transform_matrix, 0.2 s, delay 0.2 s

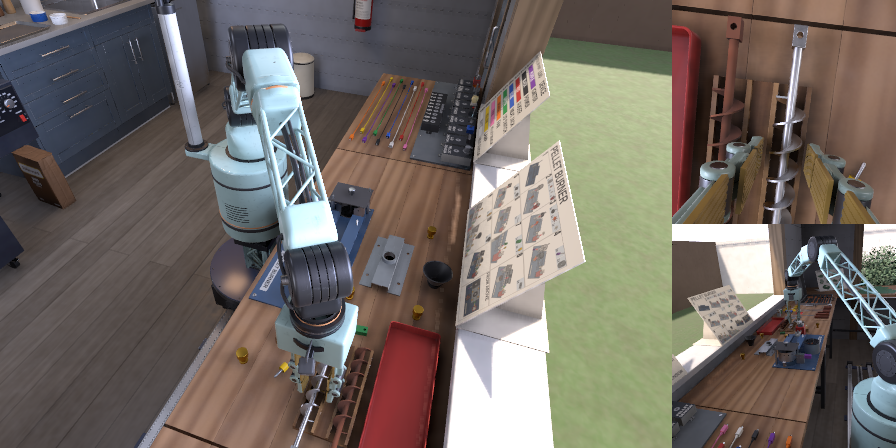R -791 -564 47, 0 0 -100, 2 100 0, 48. Base. Camera -1151 -692 823, 72 21 -66, 30 -95 3
matrix: -1.000 0.022 -0.002 -0.791 0.022 1.000 -0.001 -0.564 0.002 -0.001 -1.000 0.047; gripper: 0.048
base: 0.000 0.000 0.000

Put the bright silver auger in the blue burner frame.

matrix: -1.000 0.022 -0.002 -0.790 0.022 1.000 -0.001 -0.564 0.002 -0.001 -1.000 0.047; gripper: 0.008
